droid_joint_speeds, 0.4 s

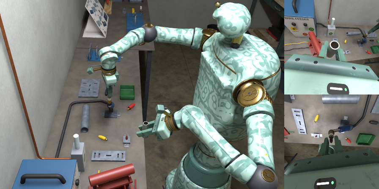R joints 97 20 -95 67 -119 106 4, 569 -127 226, 0 0 -100, 17 -99 0, 19. L joints 52 70 -43 138 -151 72 24, 473 228 312, 76 -32 -57, -39 -92 0, 24. Torso joints 394. Base. Camera 634 945 1067, -17 -77 -62, -98 17 5

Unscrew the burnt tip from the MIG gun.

[-0.14, 0.00, 0.25, -0.01, -0.31, 0.20, 1.91, 0.82, -0.01, 0.00, 0.00, 0.00, -0.01, -0.01, 0.00, 0.87, 0.002, 0.000, 0.000, 0.000]
